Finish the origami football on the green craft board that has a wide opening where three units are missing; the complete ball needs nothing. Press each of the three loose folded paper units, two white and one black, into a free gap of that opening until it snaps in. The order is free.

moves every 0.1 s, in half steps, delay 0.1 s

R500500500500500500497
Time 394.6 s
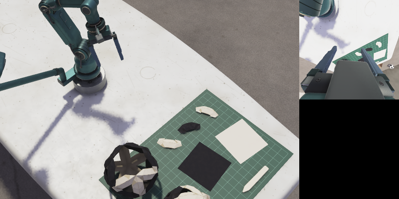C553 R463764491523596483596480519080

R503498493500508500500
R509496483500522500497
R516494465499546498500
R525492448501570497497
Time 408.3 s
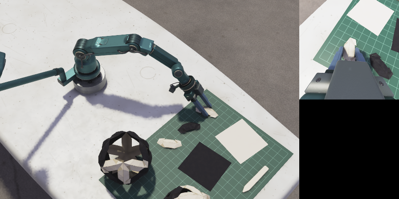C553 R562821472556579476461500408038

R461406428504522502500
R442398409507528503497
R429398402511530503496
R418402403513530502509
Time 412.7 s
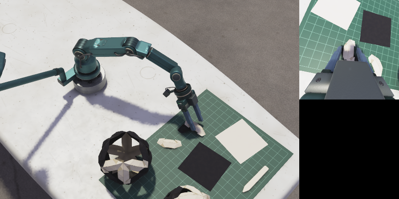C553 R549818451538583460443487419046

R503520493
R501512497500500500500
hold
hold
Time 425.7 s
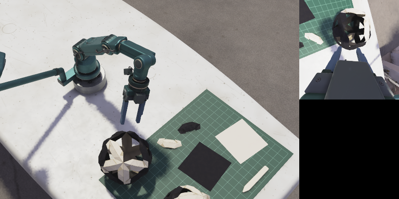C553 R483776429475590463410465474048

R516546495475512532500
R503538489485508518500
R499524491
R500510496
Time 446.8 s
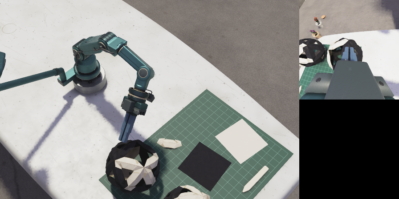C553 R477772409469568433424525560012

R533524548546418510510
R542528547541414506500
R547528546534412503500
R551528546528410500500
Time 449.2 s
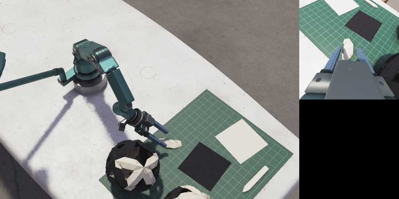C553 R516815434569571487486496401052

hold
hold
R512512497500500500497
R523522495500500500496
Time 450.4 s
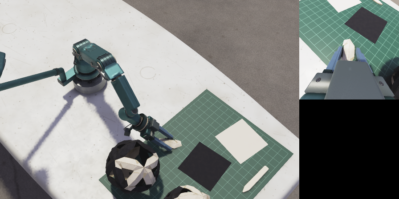C553 R521822434570571487487496401045

hold
R500500500500500500497
hold
R500500500500500500497
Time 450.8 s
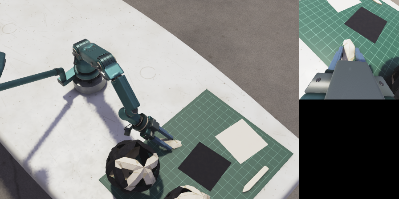C553 R521822434569571487486496401039

R500500500500500500500
hold
R500500500500500500496
R500500500500500500509
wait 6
R500498500
R500496500
R500492500
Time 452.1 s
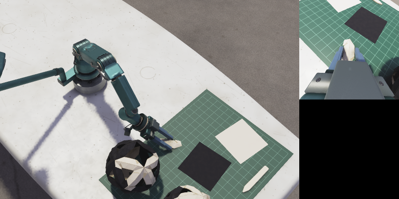C553 R521822434569571487486496401038

R498484501
R498474501
R500464500
R500458500
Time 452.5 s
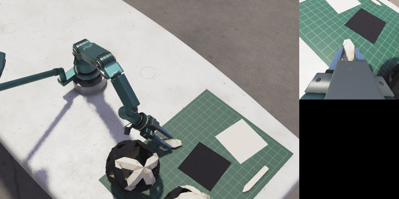C553 R521819434570571487486496401038

R500466500
hold
hold
hold
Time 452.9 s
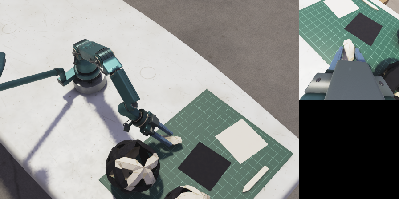C553 R521814434569571487486496401038

hold
R501482497
R500460493
R498426480499504505500
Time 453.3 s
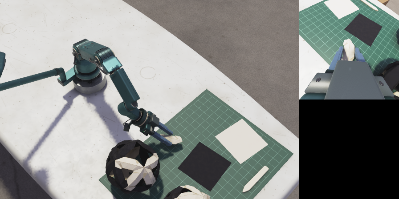C553 R521812433569571487486496401038

R492402467498510508500
R481388453497520514500
R472388442495530519500
R460394433495542522500
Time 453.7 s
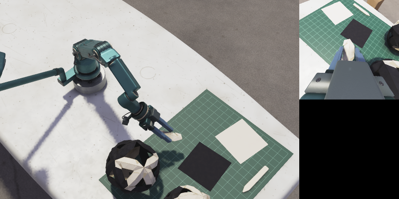C553 R520798428565574482481494402038

R451400427493552523500
R442412423490564522500
R438420421488572519500
R435432423483580515500
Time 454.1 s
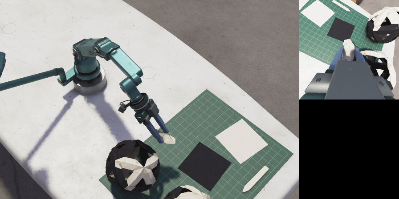C553 R512782417547580464455486412038

R435442427481584511500
R437452435476586507500
R442462442473584502500
R448482452471574499500
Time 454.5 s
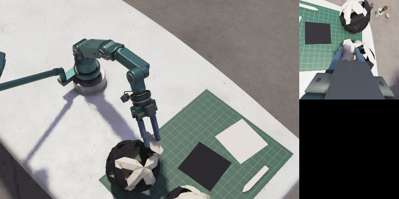C553 R501772405516577438419473447038

R456504461473562498500
R471520475480540498500
R482528490489522497500
R492522498
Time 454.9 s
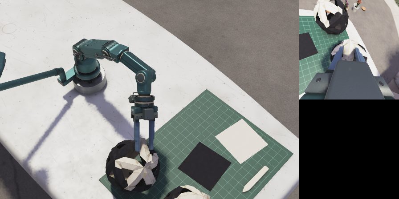C553 R495773400498569427409469474038

hold
hold
hold
hold
R497508499498500501500
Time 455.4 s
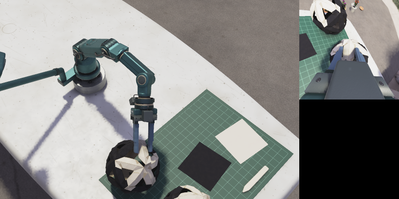C553 R494776400497568427408470476039

R495514499
R492518498
R493516500
R496512500
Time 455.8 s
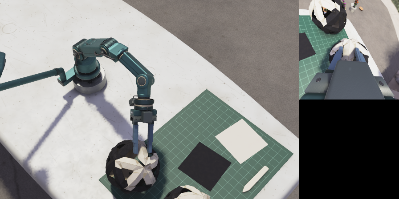C553 R494778399497567426408469476039

R497508499
hold
R497504499
hold
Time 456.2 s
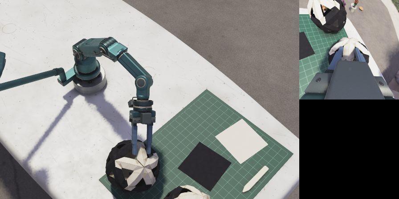C553 R493779399497567426408469476039

hold
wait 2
R503500501
hold
hold
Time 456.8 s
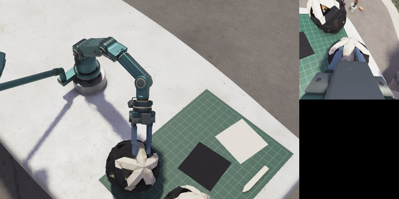C553 R493779399497567426408469476039

R502500499500500500510
R500500500500500500506
hold
hold
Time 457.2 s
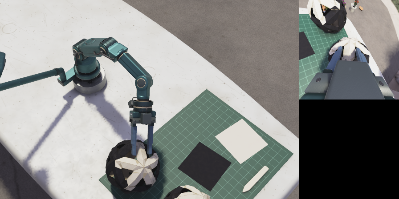C553 R493779399497567426408469476045

R500498500
R503490501
R505480501
R508478502499500503500
R507480503499500505500
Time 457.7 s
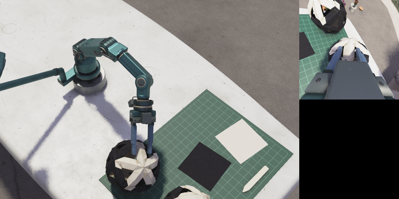C553 R494777400497567426408469476045

R505486504498500508500
R504488502498500508500
hold
hold
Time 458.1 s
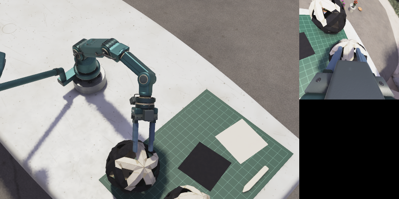C553 R494775400494566425409466476045

R501500502499500503500
hold
R500500500
hold
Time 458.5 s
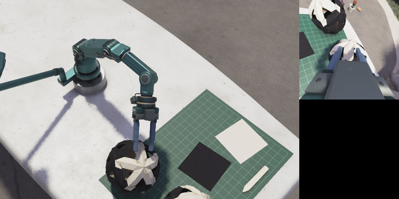C553 R495775400493566425410464477045

hold
hold
R500500500500500500462
hold
hold
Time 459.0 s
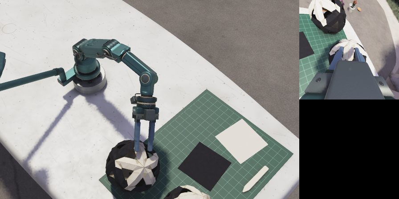C553 R495775400493566425410464477006

hold
R498502501
R497506499
R496508498
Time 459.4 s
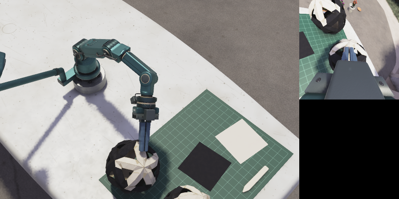C553 R494775400493566425410464477004

R496510498
R496510498
R497510499
hold
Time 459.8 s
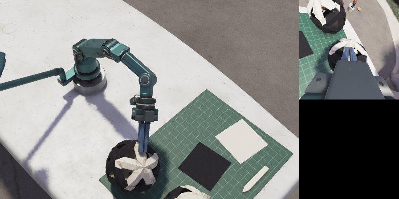C553 R494776400493566425410464477004

R498506501
R500502500
R500500500
R503494501
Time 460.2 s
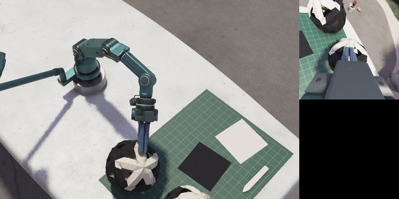C553 R494777400493566425410464477004

R504488502
R504486502
hold
hold
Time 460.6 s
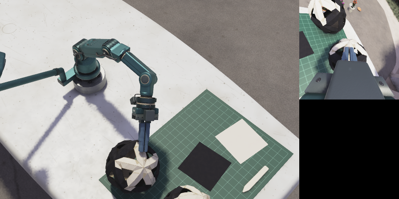C553 R494775400493566425410464477004

hold
hold
R504482502
R506466510503496498540
R500450535511488491540
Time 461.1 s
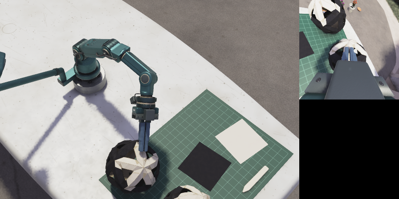C553 R495774400493566425410464477004

R491444559521478485540
R482442579523472477540
R476450587521470469535
R473456591517474462500
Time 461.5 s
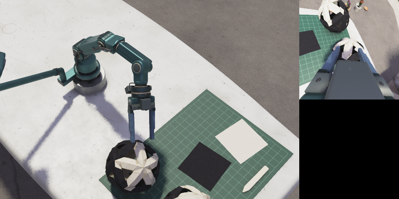C553 R494766407504572431410472465074

R475460578508480460500
R482462562502486461500
R489474539500492472500
hold
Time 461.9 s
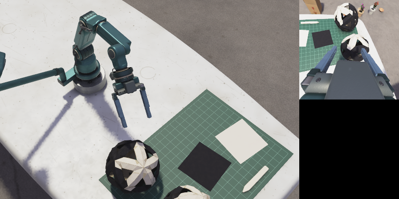C553 R490758421531572438412496452080

hold
hold
hold
hold
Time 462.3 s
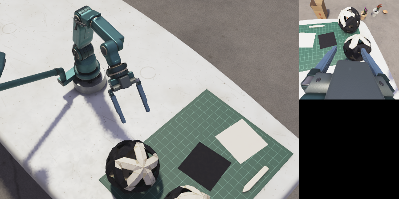C553 R489757423535570438413500451080

hold
hold
hold
hold
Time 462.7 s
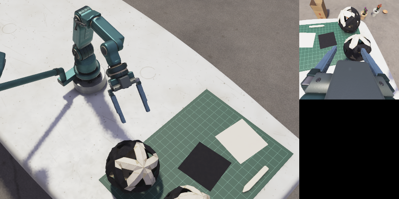C553 R489757423535571438413500451080

hold
hold
hold
hold
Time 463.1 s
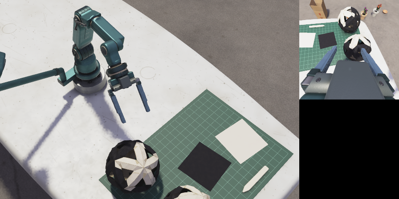C553 R489757423535571438413500451080

done
